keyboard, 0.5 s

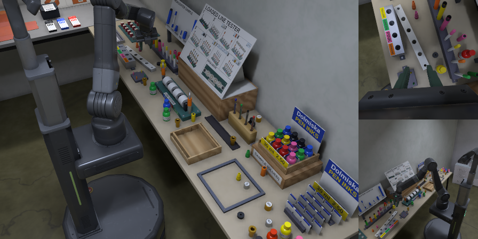R -185 928 1677, -11 92 38, 96 -1 28, 40. Base. Camera 1088, 0 65 76, 100 1 0

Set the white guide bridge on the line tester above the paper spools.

> a47 f55 w104 q17
